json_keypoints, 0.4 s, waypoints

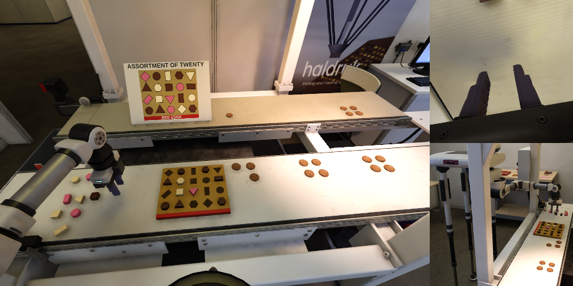R 654 297 61, -1 -1 -100, 100 2 -1, 32. Base. Head -4 42. Camera 253 -6 608, 74 -5 -67, -7 -100 0
{"arm": {"points": [654.3, 297.7, 180.6, 627.3, 296.3, 60.7, 679.8, 297.5, 60.4]}, "base": [0.0, 0.0, 0.000], "head": [-0.068, 0.739]}

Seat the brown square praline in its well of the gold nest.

{"arm": {"points": [657.2, 382.0, 168.9, 630.6, 381.1, 49.0, 683.0, 382.3, 48.8]}, "head": [-0.068, 0.741]}
